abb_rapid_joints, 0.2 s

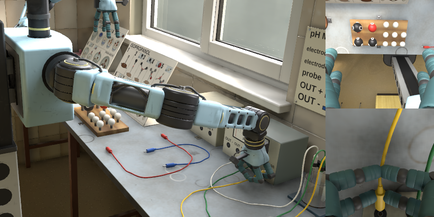R joints 83 53 -101 63 -88 62 101, 590 -413 19, 18 0 -98, 0 100 0, 0, tips 19 -4 108, 19 7 108, -19 11 107, -19 -11 107. L joints 142 60 -106 106 -57 111 -41, 380 264 377, 0 0 -100, 0 -100 0, 112, tips 19 66 131, 19 -66 131, -19 -66 131, -19 66 131. Torso joints 636. Base. Camera -249 -1173 663, 50 79 -36, 85 -52 5
T_ROB_R: MoveAbsJ [82.7,52.7,-101.2,63.1,-88.1,62.2,100.9], vmax, fine, tool0;
T_ROB_R: g_MoveTo 0.0;
T_ROB_R: Set_thumb [18.6,-4.1,108.1];
T_ROB_R: Set_index [18.6,6.8,108.0];
T_ROB_R: Set_middle [-18.6,11.4,106.7];
T_ROB_R: Set_ring [-18.6,-10.8,107.2];
T_ROB_L: MoveAbsJ [142.1,59.7,-106.3,106.0,-56.7,110.6,-41.3], vmax, fine, tool0;
T_ROB_L: g_MoveTo 111.7;
T_ROB_L: Set_thumb [18.6,66.1,131.0];
T_ROB_L: Set_index [18.6,-66.1,131.1];
T_ROB_L: Set_middle [-18.6,-66.1,131.0];
T_ROB_L: Set_ring [-18.6,66.1,131.0];
Set_torso [635.8];
Set_base [0.0,0.0,0.0];

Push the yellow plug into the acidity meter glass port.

T_ROB_R: MoveAbsJ [82.6,51.7,-101.0,61.7,-87.9,62.4,100.4], vmax, fine, tool0;
T_ROB_R: Set_thumb [18.6,10.2,93.2];
T_ROB_R: Set_index [18.6,-14.0,86.0];
T_ROB_R: Set_middle [-18.6,-8.4,86.9];
T_ROB_R: Set_ring [-18.6,9.0,87.2];
Set_base [0.2,0.0,0.0];
